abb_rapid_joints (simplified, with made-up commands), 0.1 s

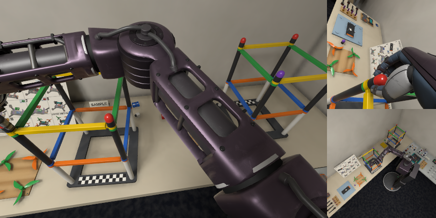R joints 104 -6 -92 81 71 -62 48, 492 231 1172, 11 0 -99, 70 71 7, 14, tips 12 24 104, 20 51 105, 4 51 104, -9 36 47, -18 35 43. Torso joints 760. Base. Head -23 47. Camera 125 -31 1481, 63 -26 -73, -39 -92 0
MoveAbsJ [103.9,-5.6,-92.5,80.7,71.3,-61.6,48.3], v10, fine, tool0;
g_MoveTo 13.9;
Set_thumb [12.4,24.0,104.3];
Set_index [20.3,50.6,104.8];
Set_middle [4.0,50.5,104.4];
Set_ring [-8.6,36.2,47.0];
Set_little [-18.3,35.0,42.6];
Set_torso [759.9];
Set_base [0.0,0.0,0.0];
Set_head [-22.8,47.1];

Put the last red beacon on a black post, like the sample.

MoveAbsJ [102.8,-5.6,-92.2,81.1,69.6,-62.0,48.7], v50, fine, tool0;
g_MoveTo 0.5;
Set_thumb [13.7,41.2,99.2];
Set_index [18.7,44.1,102.1];
Set_middle [4.2,39.9,98.9];
Set_ring [-8.9,35.7,46.7];
Set_little [-17.8,34.2,43.2];
Set_base [0.0,0.1,0.0];
Set_head [-22.8,47.2];
